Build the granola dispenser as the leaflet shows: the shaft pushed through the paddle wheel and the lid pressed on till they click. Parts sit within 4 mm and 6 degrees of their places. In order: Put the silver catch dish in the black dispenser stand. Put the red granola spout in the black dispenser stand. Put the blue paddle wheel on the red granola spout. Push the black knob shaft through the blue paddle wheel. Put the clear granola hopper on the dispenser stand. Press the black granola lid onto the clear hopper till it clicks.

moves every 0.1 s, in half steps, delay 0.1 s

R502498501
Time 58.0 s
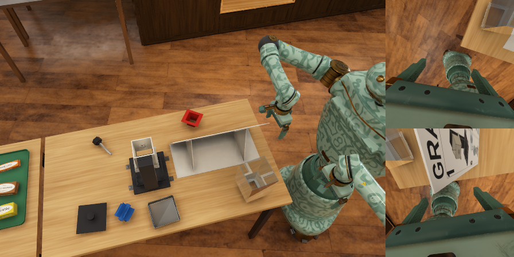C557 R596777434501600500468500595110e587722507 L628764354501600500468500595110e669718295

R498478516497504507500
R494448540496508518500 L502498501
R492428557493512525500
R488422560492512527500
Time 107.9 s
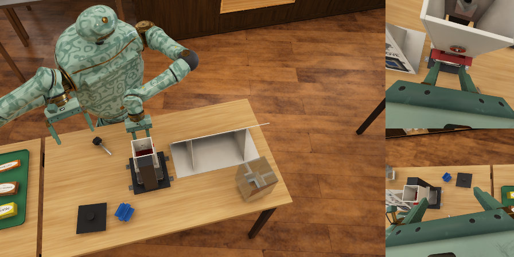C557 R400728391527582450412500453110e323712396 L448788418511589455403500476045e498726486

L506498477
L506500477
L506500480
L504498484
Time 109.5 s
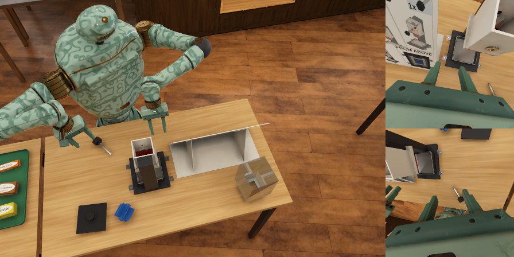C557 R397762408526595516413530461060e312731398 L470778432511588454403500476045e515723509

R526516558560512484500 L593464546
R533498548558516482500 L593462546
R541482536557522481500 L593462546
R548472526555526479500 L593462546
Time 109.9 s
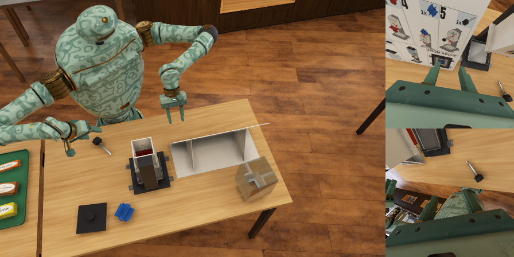C557 R404763419541576550415552491060e310735400 L490771442511588455403500476045e522722529

R552464510553530479500 L593464546
R557458495551532481500 L589464545
R558454479550536482500 L575468536
R558454465548538484500 L558476527
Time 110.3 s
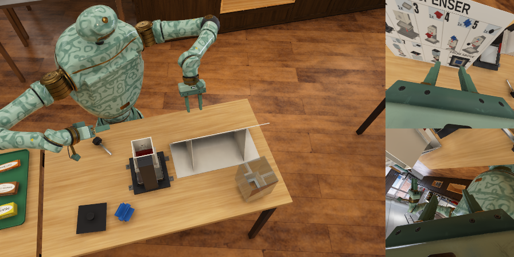C557 R414756419561550562424559527060e309736400 L508764450511588454403500476045e523723542

R559454451547540485500 L539484520
R557456438545542486500 L524490513
R553460428545544489500
R550466420545544489500 L501498501
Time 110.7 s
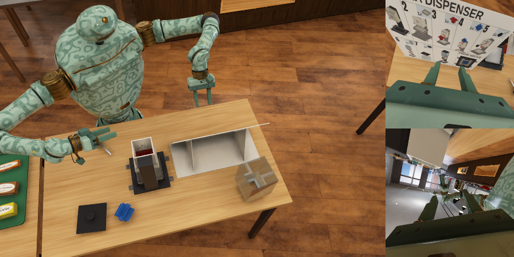C557 R427747408582522552444548567060e311736399 L515761454511588455403500476045e523724548

R546472410544544491500
R543478401544546493500
R539484397544548496500
R534494394542546498500e517496486
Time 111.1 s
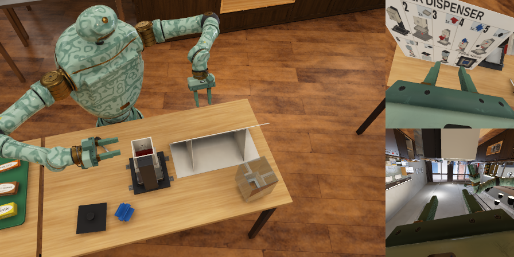C557 R438742385598503522478518596060e315737396 L515761454511588455403500476045e523724549

R525504391541546499500e519496487
R518512390541548502500
R511522391542548503500
R508530394544546505500
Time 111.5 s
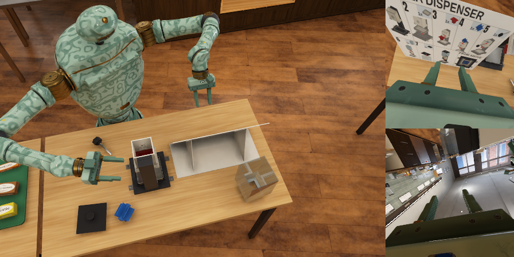C557 R442745364600503492508490599060e318737394 L515761454511588455403500476045e523724549

R502538400544546508500
R498542407542546509500
R494550414544544510500
R490558421544544510500
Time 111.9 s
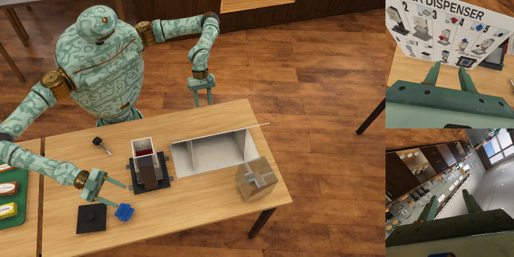C557 R442757340589519460545457579060e325738390 L515761454511588455403500476045e523724549

R487562432544544513500
R484566440545542515500
R482568453545540517500
R481570469545540520500
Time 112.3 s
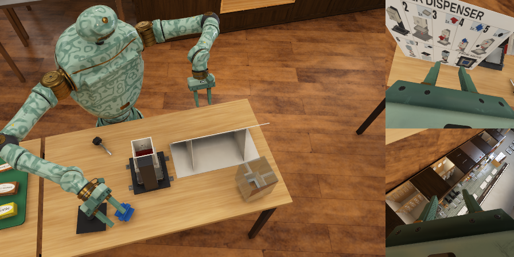C557 R438772327570545445570442542060e333737386 L515761454511588455403500476045e523724549

R479568484545538520500
R479566498545536523500
R480562511548534526500
R481554524549532527500
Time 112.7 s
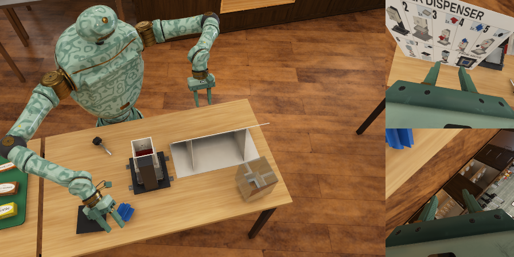C557 R433788326545574450586448501060e343735384 L515761454511588455403500476045e523724549

R483546539548528529500
R487538552549524530500
R492524564549520533500
R495510569548516532500
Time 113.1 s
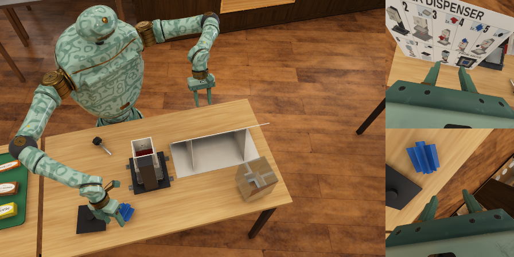C557 R430797337518595476592475469060e355732382 L515761453511588455403500476045e523724549

R499500562539510526500
R501494550528504520500
R501492533518502513500
R501494518511502509500
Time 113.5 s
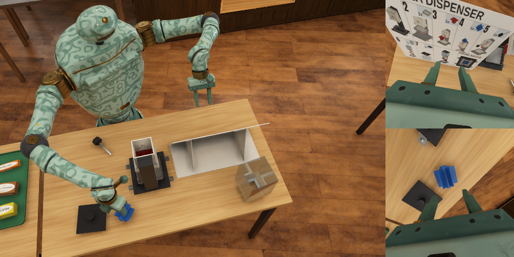C557 R429796348502600497592497461060e364730382 L515761454511588455403500476045e523724549

R500496508
R501498504501500501500
hold
hold
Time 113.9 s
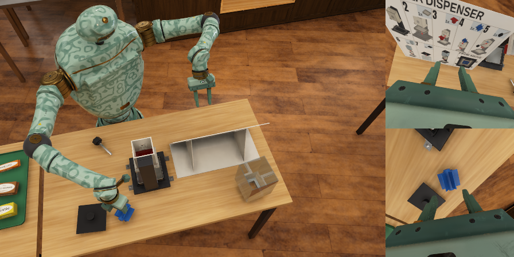C557 R430796349500600500592500460060e366730383 L515761454511588455403500476045e523724549

hold
R503522506501498499500
R507548513501496499500
R508556514
R507554513499498499500
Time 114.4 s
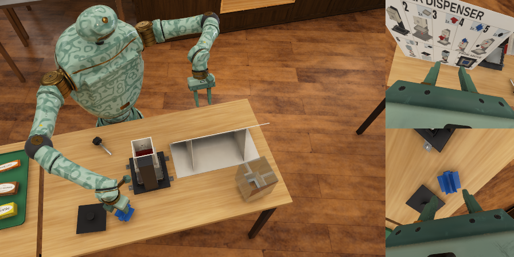C557 R431803350500600501592500462060e367734382 L515761454511588455403500476045e523724549

R504548510e506516500
R501540507500498500500
R500530503
R500524500
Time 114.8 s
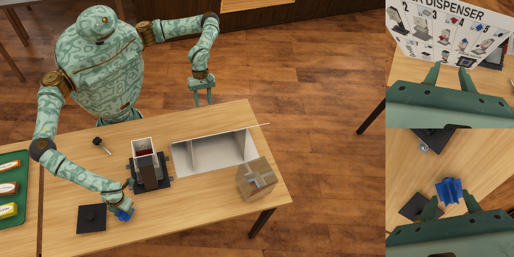C557 R431813352500600501593500463060e368738382 L515761454511588455403500476045e523724549

R500514500
R499508501
hold
hold
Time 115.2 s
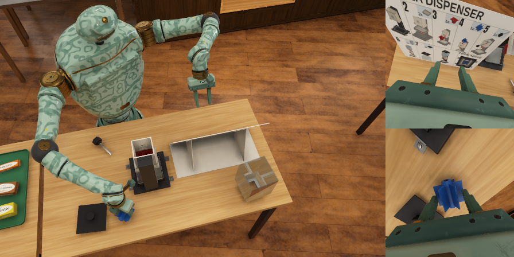C557 R431817352500600501593500463060e368740383 L515761454511588455403500476045e523724549

hold
hold
hold
R499496501
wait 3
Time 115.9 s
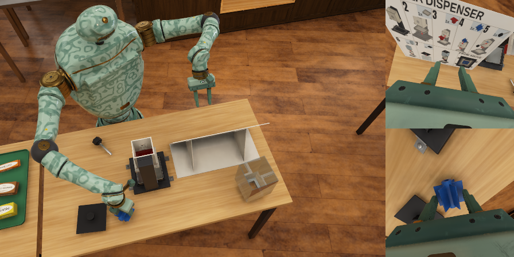C557 R431816352500600501593500463060e368739382 L515761454511588455403500476045e523724549

R500500500500500500460
R500500500500500500460
R499498501500500500460
R499498501500500500490
